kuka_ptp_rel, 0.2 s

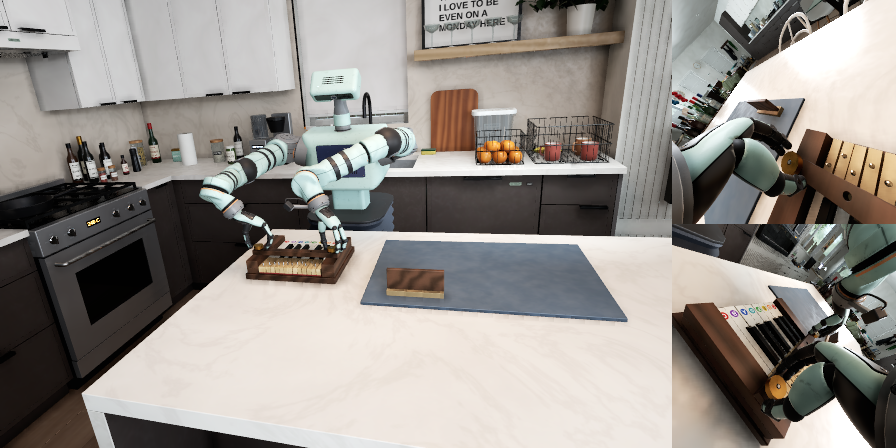R joints 86 28 -55 31 144 -107 -49, 617 -115 996, 0 1 -100, -19 98 1, 37, tips 13 14 104, 20 64 105, 5 64 105. L joints 106 27 -101 64 116 -110 157, 612 113 995, 1 0 -100, -44 -90 0, 37, tips 13 -14 105, 20 -64 105, 6 -65 105. Torso joints 262. Base. Camera 1672 481 1450, -90 -30 -33, -29 95 -8

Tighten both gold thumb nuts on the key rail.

R: PTP_REL {A1 0.03, A2 -0.06, A3 -0.02, A4 -0.09, A5 0.00, A6 -0.01, A7 -0.02}
R: GRIP(34.0)
R: SET_thumb({thumb_x -0.1, thumb_y 3.1, thumb_z 0.0})
R: SET_index({index_x 0.0, index_y -3.9, index_z 0.1})
R: SET_middle({middle_x 0.0, middle_y -1.8, middle_z 0.1})
L: PTP_REL {A1 -0.02, A2 0.02, A3 0.00, A4 -0.03, A5 -0.03, A6 0.04, A7 -0.06}
L: GRIP(33.5)
L: SET_thumb({thumb_x 0.7, thumb_y -4.3, thumb_z 0.0})
L: SET_index({index_x 0.0, index_y 3.1, index_z 0.0})
L: SET_middle({middle_x -1.0, middle_y 2.1, middle_z 0.0})
